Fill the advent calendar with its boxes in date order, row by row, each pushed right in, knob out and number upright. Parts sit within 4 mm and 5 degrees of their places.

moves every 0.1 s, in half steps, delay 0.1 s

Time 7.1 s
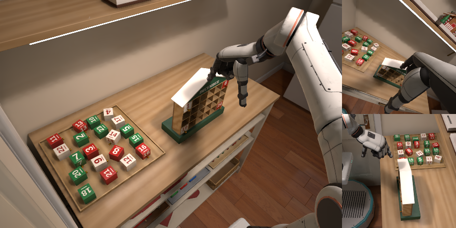C545 R555623404501600500442501581097t521484675i522643678m509562606r486557594l469555585e576583279

R461518506495498504500t500510501i500492500
R427534510490494507500t500514501i500492499
R401546516487492510500t500513500i500494498
R381552519486492512500t500512500i500492499
R377552518489492512500t500512500i500488500
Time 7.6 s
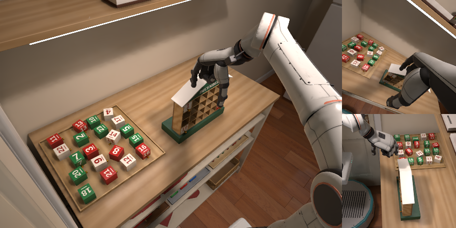C545 R534633407495599490437505578071t522503676i522630678m509562606r486557594l469555585e576582289

R372556517489494512500t500513500i500486500
R376554515490494513500t500512500i500487500
R375554514492496511500t500511500i500487500
R373556513492496511500t500510500i500488500
R374554511493498512500t500510500i500495500
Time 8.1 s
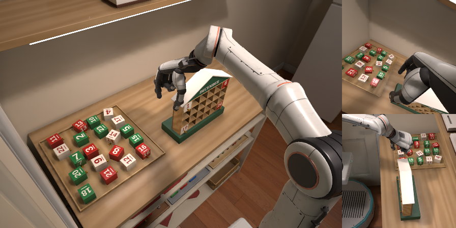C545 R500648411488597479432508573042t522521677i522608678m509562606r486557594l469555585e571583307

R373556510495500514500t500508500i500496500
R377554508496500512500t500502500i500495500m500500499r500500499l501500499
R374558505496500512500t501515498i502480497m500500496r500501497l501500497
R374558505499502512500t500501500i499500500m500500501r500501500l501500500
R376558505499504512500i499505501m500500502r500500501l500500501
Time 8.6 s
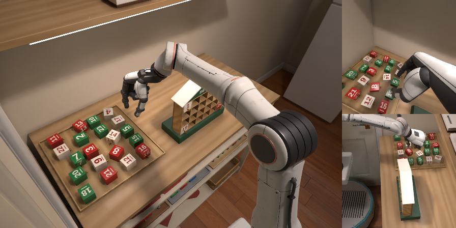C545 R465664414481595473431507572021t522535676i523594677m509562603r486557592l470556583e558589322

R376558502500504513500t499494501
R379558502500504513500
R378560499500506513500
R381564499500506513500
R396564499500508513500
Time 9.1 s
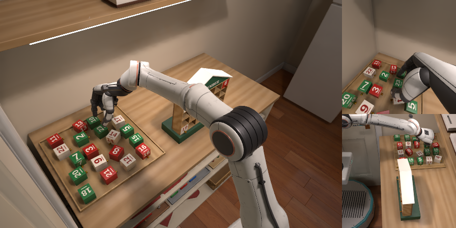C545 R431681414473592472433503574031t521529677i522603678m509562606r486557594l469556585e541600333

R417560498500508510500
R447548498500506507500
R472534497
R493514500
R500502500500502503500
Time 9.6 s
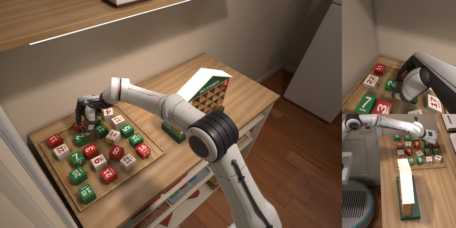C545 R418692414469591472435501576031t521529677i522603678m509562606r486557594l469556585e533607337

hold
hold
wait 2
R506496499
R506494499
hold
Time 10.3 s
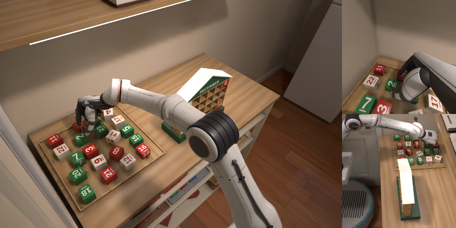C545 R418692414468591473436500577031t521529677i522603678m509562606r486557594l469556585e533607337

hold
hold
R494508495
R486520489500498500500
R478532483500496500500
R478538483502496501500
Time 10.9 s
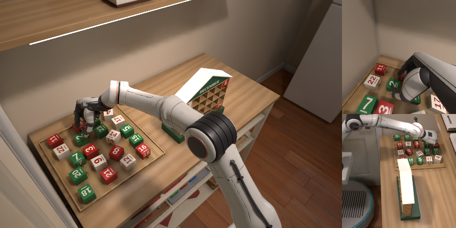C545 R415696412469591472434501575031t521529677i522603678m509562606r486557594l469556585e531609337

R484538488
R493536492
R500528497
R503520500
R503512500
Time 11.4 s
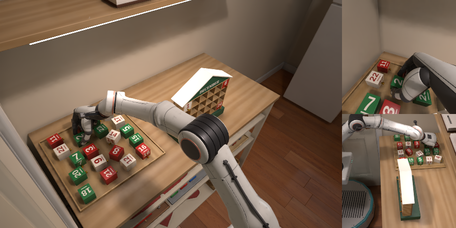C545 R412705410468591472434500575031t521529677i522603678m509562606r486557594l469556585e528612339

hold
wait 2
Rt500506500i499494500
hold
Rt500506500i500494500
Rt500505500i500493500
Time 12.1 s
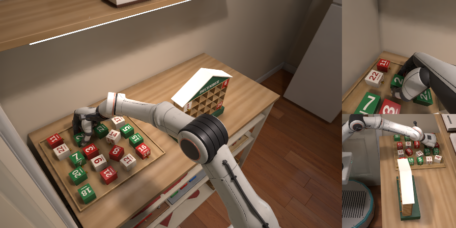C545 R412706410468591472434500575024t521534677i521598678m509562606r486557594l469556585e528612339

Rt500504499i500494499
Rt501513497i502485496m500500496r500500497l501500497
Rt502523494i504476493m500499495r500500496l501501496
Rt503527492i504475492m500500495r500500496
R503488500t502528492i503474492m500500495r500500496l501501496
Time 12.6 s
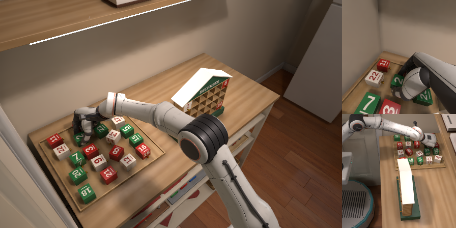C545 R412706410468591472434500575020t521536677i522595678m509561601r486557590l470556581e528612339

R503470500500498500500m500500495r500500496
R503454500500496500500m500500496r500501496l501501497
R501450498500494500500m500500496r500501496l500501497
R496460492498482499500m500500496r500501496l500501497
R489478484497464498500m500500496r500501496l500501497
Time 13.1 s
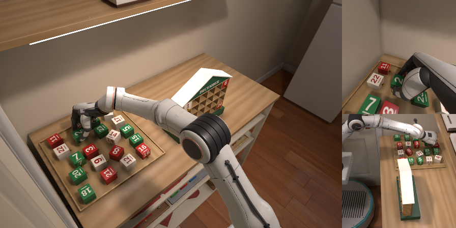C545 R412697410470591471431500572020t521536676i521595678m509562594r486558584l470558576e529611338

R485496486498454499500
R485506494499454502500m500502498r499502498l500501498
R490516500499464504500
R496532502499478504500
R502540501499490502500m500501499r500502499l500500499
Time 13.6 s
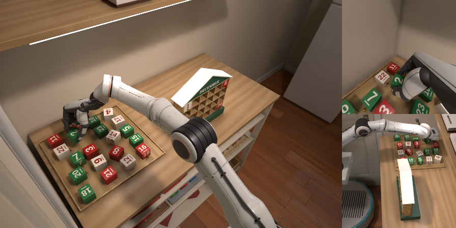C545 R409699407482591462410501543021t521536676i521595678m509563590r486560580l469559573e523626348

R502536501
R502524501
R503512500500502503500
hold
hold
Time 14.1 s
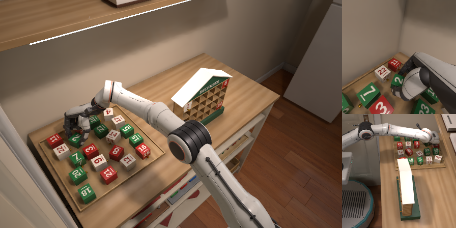C545 R409706407482590461409500542021t521536676i521595678m509564589r486561580l469559572e522628349

hold
Rt501514497i502487497
Rt501500500i500499500
Rt500499500i500501500
Rt500499500i500501500
Rt500499500i500502500
